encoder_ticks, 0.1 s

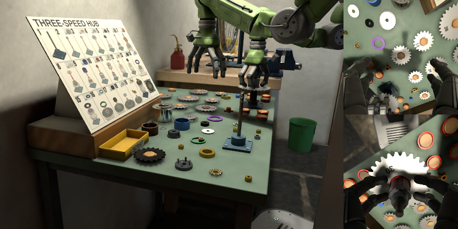R joints -48 -38 49 96 129 136 93, 259 1 878, 0 0 -100, 10 99 0, 46, tips 19 -31 131, 18 31 130, -18 32 130, -18 -32 130. L joints -1 -46 71 88 117 151 -72, 358 193 949, -1 0 -100, 98 -18 -1, 119, tips 19 68 147, 18 -68 147, -18 -68 147, -18 68 147. Torso joints 778. Base. Camera -244 1046 1111, 64 -71 -30, -74 -67 1
1500,1612,2610,3139,3513,3595,3104,46,19,-31,131,18,31,130,-18,32,130,-18,-32,130,2039,1527,2860,3050,3385,3767,1227,119,19,68,147,18,-68,147,-18,-68,147,-18,68,147,778,0,0,2048

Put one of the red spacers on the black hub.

1502,1593,2652,3140,3480,3642,3069,35,19,-26,132,18,19,127,-18,20,127,-18,-20,127,2076,1637,2907,2903,3374,3775,1147,120,18,68,147,18,-68,146,-18,-68,147,-18,68,147,778,0,0,2048
